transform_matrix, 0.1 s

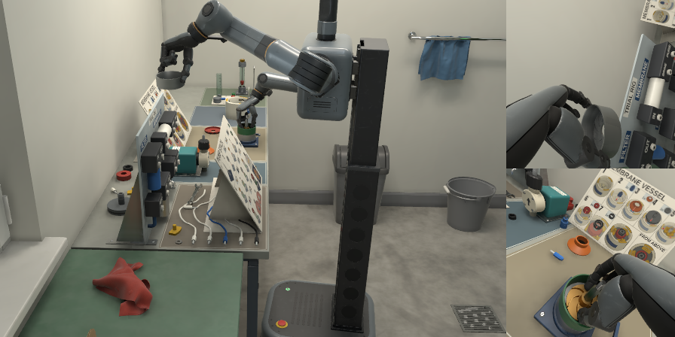R 392 -445 82, -8 14 -99, 95 31 -4, 18, tips 17 22 124, 25 68 124, 6 44 75, -13 40 67. L 489 339 516, 22 36 -90, -92 38 -8, 51, tips 17 -2 124, 28 -95 125, 6 -45 63, -14 -43 56. Base. Camera -4 1917 949, 14 -90 -41, -99 -16 1
right matrix: -0.296 0.952 -0.085 0.392 0.942 0.305 0.141 -0.445 0.160 -0.038 -0.986 0.082; gripper: 0.018; thumb: 0.017 0.022 0.124; index: 0.025 0.068 0.124; middle: 0.006 0.044 0.075; ring: -0.013 0.040 0.067
left matrix: -0.312 -0.924 0.222 0.489 -0.853 0.375 0.363 0.339 -0.419 -0.076 -0.905 0.516; gripper: 0.051; thumb: 0.017 -0.002 0.124; index: 0.028 -0.095 0.125; middle: 0.006 -0.045 0.063; ring: -0.014 -0.043 0.056
base: 0.000 0.000 0.000

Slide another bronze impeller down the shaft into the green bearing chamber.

right matrix: -0.293 0.951 -0.098 0.390 0.941 0.304 0.147 -0.446 0.169 -0.049 -0.984 0.065; thumb: 0.017 0.024 0.123; index: 0.025 0.072 0.126; ring: -0.013 0.040 0.066
left matrix: -0.311 -0.924 0.224 0.489 -0.853 0.375 0.363 0.340 -0.419 -0.078 -0.905 0.515; gripper: 0.036; thumb: 0.019 -0.025 0.123; index: 0.026 -0.073 0.125; ring: -0.013 -0.043 0.056
